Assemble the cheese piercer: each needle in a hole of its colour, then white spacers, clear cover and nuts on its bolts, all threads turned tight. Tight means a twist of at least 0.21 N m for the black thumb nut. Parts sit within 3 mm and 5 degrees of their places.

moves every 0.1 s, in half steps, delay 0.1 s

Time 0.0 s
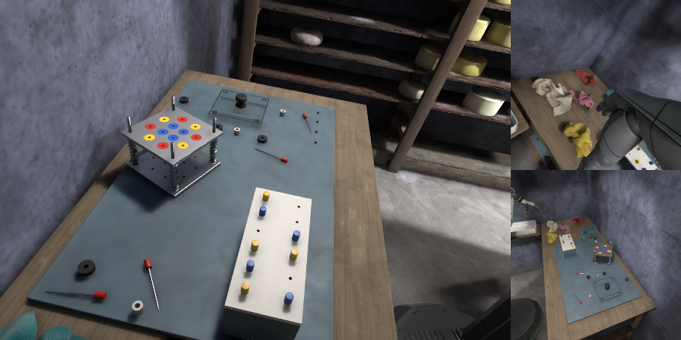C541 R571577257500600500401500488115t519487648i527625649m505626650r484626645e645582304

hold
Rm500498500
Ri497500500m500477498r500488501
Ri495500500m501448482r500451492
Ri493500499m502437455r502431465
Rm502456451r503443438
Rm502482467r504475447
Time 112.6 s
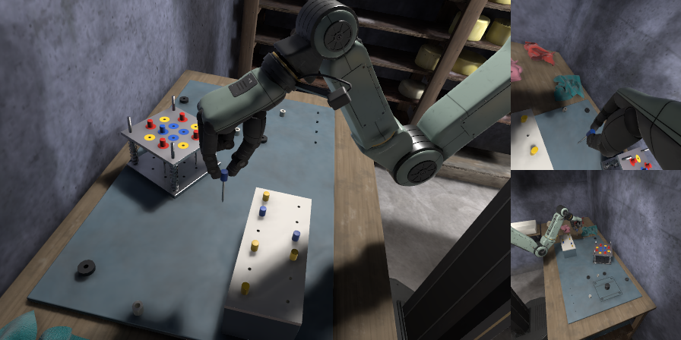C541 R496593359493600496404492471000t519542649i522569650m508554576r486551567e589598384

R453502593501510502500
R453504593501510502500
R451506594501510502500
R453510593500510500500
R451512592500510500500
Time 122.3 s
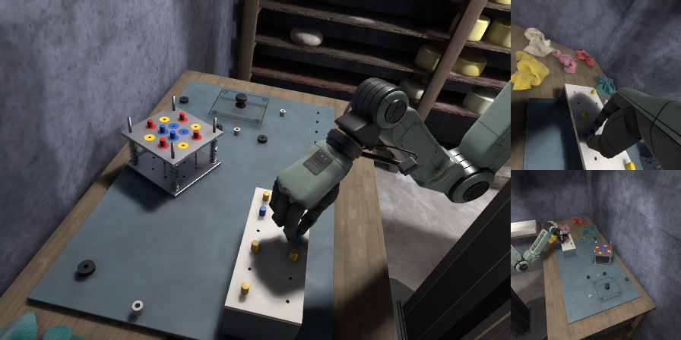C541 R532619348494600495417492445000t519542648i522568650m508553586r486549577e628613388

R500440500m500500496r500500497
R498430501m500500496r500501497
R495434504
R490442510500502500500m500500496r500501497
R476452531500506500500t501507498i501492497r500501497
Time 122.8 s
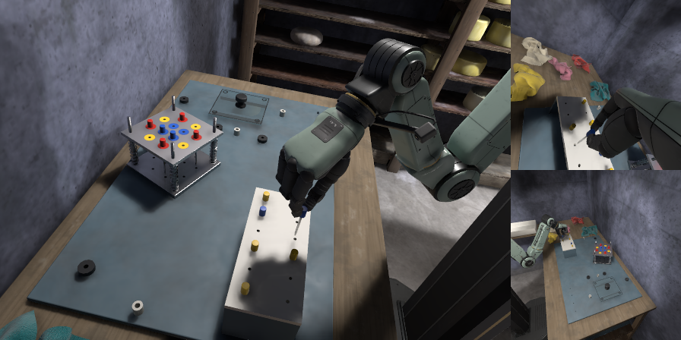C541 R532603349493600495417491445000t520542648i522568650m508553580r486550572e617610386

R458460551500510497500t501504499i501495499m500501497r500501497
R443470571500510497500i501496499m500501500r500501499
R435480579500510500500t501504499m500500502r500500501
R434488582500510500500
R434492582500510500500t501506499i501494498
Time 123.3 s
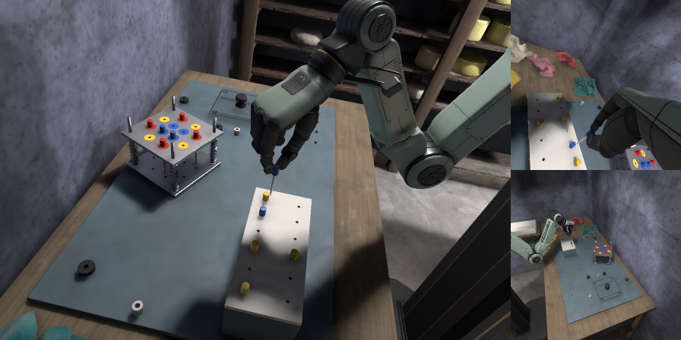C541 R517594366494600495412492453001t520541648i522569650m508554579r486551570e602605389

R434496582501510502500i501493498m500500499r500500499
R434500582501510502500t501508498i501492498m500500498
R434502582501510502500t501509497i501492497m500500498r500501498
R434504582501510502500t501510497i501491497m500500498
R433506581501510502500
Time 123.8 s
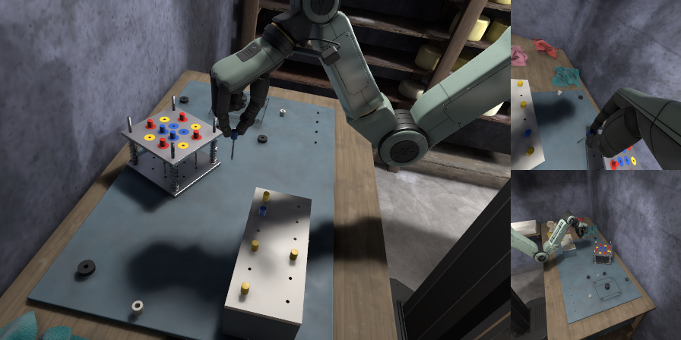C541 R499593389494600495408493461000t520542648i522568650m508553577r486551569e590599398

R433510581501510502500r500500499
R435512579501510502500t502509497
R435516579501512502500
R436520578501512502500
R440522573501510502500
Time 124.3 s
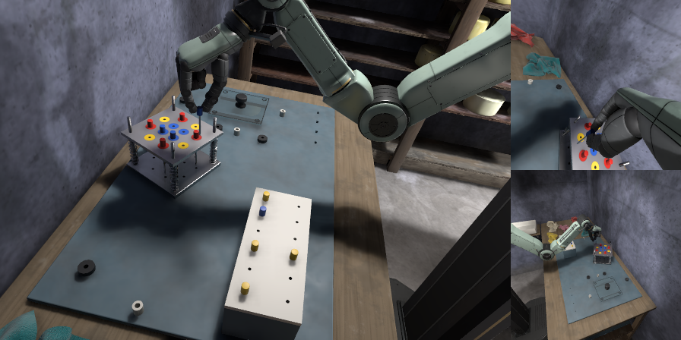C541 R480597411494600496405493470000t520542648i522568650m508553576r486551567e580590408

R455524554501510502500
R472524533502508503500
R487514512502506503500
R496504501
Rt501507498i501492497m500501499
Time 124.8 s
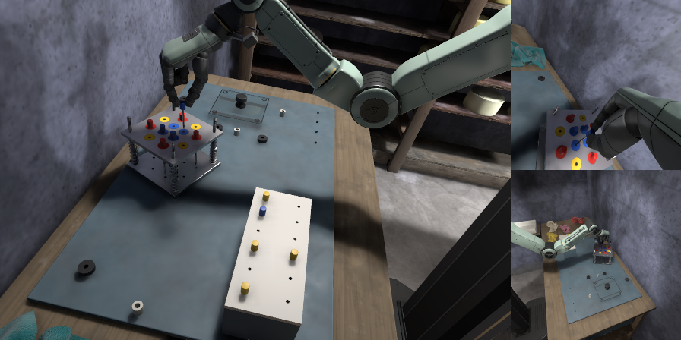C541 R471602422494600497403493477000t520542648i522568650m508553576r486551567e576585413

Rt501504499i501495498
Rt500503499i500496499m500500502r500499502
Rm500499503r500499503
Rm500499504
R503502500t501504499r500500502
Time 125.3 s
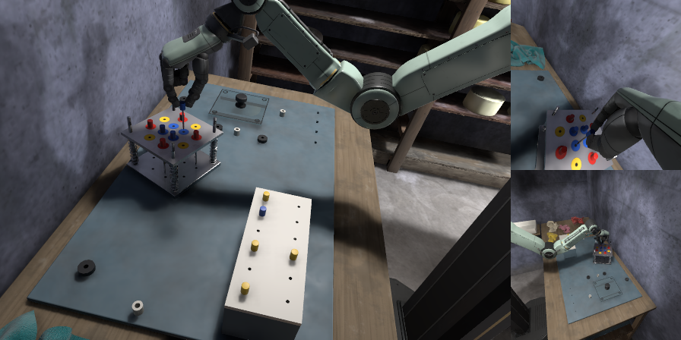C541 R471602422493600497403493477001t520541648i522569650m508553578r486550570e576586413

R502506503
R502508503
R501510502
R500508500
R500506500
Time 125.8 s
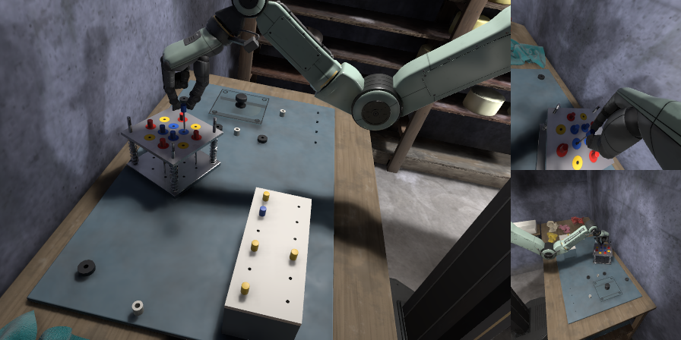C541 R471604423493600497403493477001t520541648i522569650m508553580r486551571e577586413

R500506500
R502508499
Rt500505499i501495498
Ri501496499
Rt499502500
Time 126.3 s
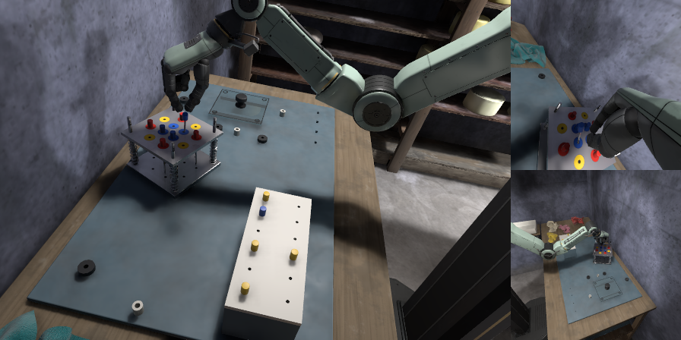C541 R472605422493600497403493477000t521545647i522564649m508553580r486551571e578587413

Rt499501500i500498500
Rt499498501i499501501m499499510r500498509
Rt500501501i500499501
Rt500502501i500498501r500499506
Rt500504500
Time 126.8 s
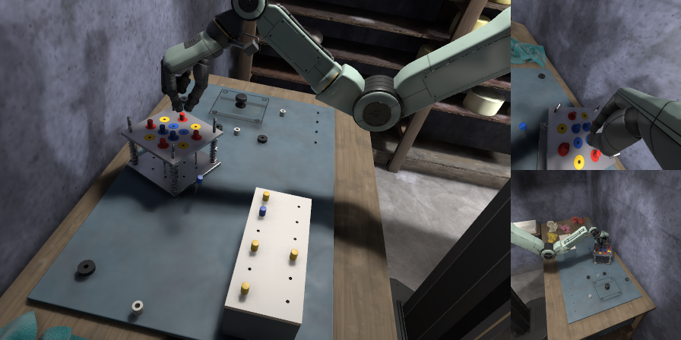C541 R472605422493600497403493477000t520545648i522564650m508552589r486549579e578587413

Rt499504500
Rt500502499i501496499m500500499
Rt500506498i501492498m500500497r500500498
Rt501504499i501494499m501500496r500500496
Rt500504499m501500496
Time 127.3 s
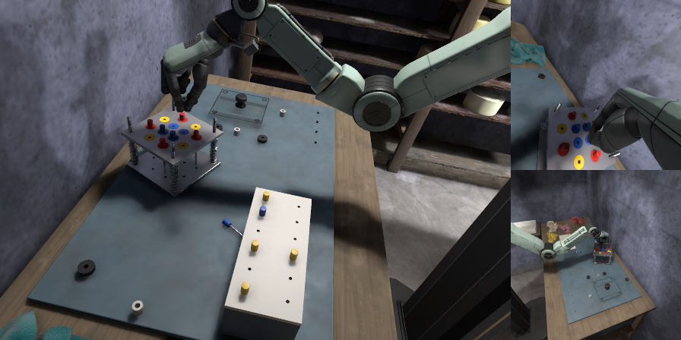C541 R472605422493600497403493477000t519547649i522562650m508552588r486549578e578587413

Rm500500496r500500497
Ri500497499r500501498
hold
Ri500498499
Rt500504499m500500501
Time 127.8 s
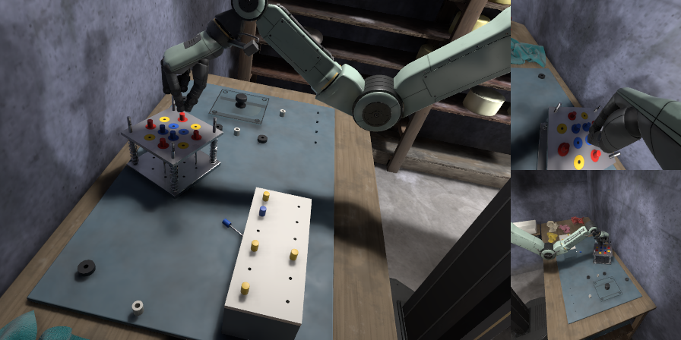C541 R472605422493600497403493477000t519546649i523561650m508552583r486550574e578587413

Rt500503499i501500500r500500501
Rt500503499i500501500m500500503r500499502
Rm500500503r500499503
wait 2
Rm500500501
hold
Ri500502501
hold
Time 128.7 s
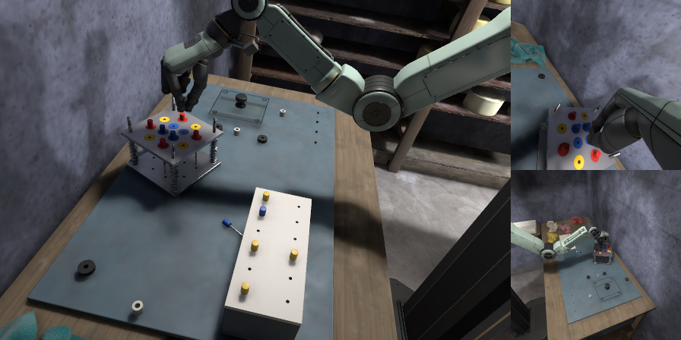C541 R472605422493600497403493477000t519545649i523560650m508552587r486549577e578587413

hold
Rt500504498i500499499m500500499
Rt500498501i499508502
Rt499480503i498523504m500500501
Rt498459503i497548502m500500502r500500501
Rt500450499i498554496m500500502r500500502
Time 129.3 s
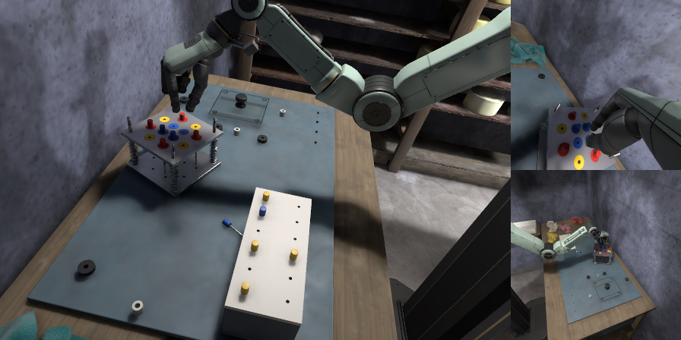C541 R472605422493600497403493477012t518534651i521578654m508552588r486549577e578587413

Rt502464496m500500502r500500502
Rt502479495
Ri500505498
hold
hold
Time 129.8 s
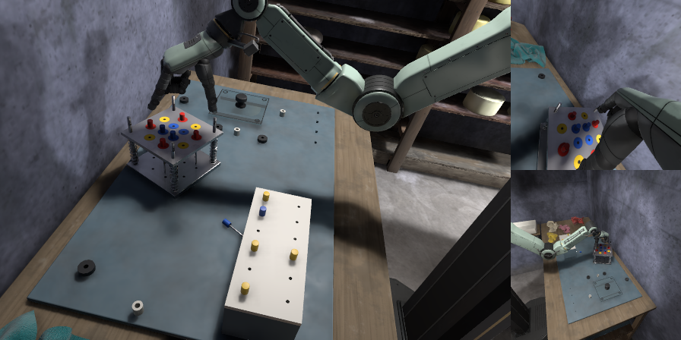C541 R472605422493600497403493477081t520487647i520623649m508552590r486549579e578587413

Ri500503499
R504502495500496500500t500509502i500498501
R511506482502484499500t500512502i500494501
R520512463502474499500t500514501i500490500
R531520442502468499500t500512500i500490499
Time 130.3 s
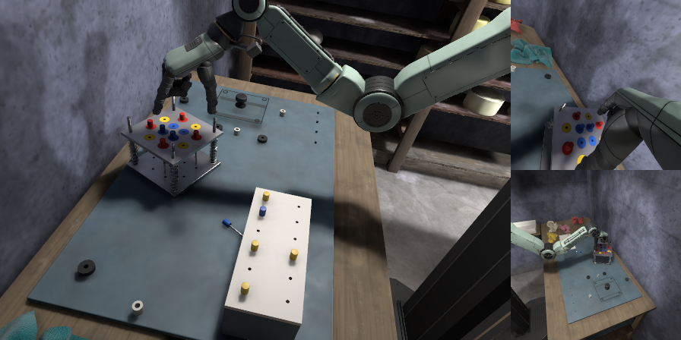C541 R473606420494600497405493469069t520496649i520616651m508552590r486549579e578587412

R542528426502464496500t500511500i500491500
R547532417502464496500t500509499i500491500
R549536416500464497500t500509493i500490494
R549540413500464497500t501511485i500490488
R549544416502464496500t501509484i501491484
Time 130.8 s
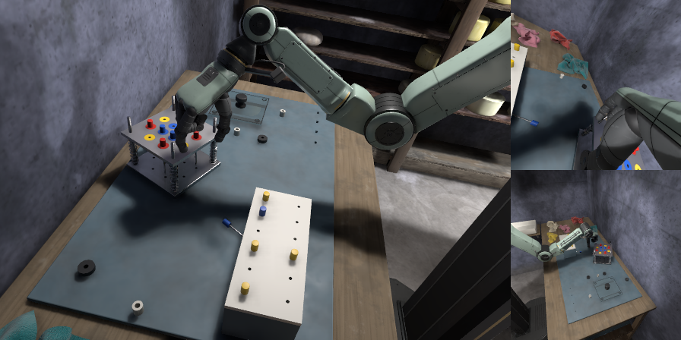C541 R486615398496600498421496439041t520515644i520598646m508552590r486549579e584594406

R546550418502464496500t501506488i502492487
R542556423500464497500t501506494i502492493
R538564431500466497500t501508497i501491497
R532564446500470497500t501509499i501494500
R519554468500478497500t501507500i501495500
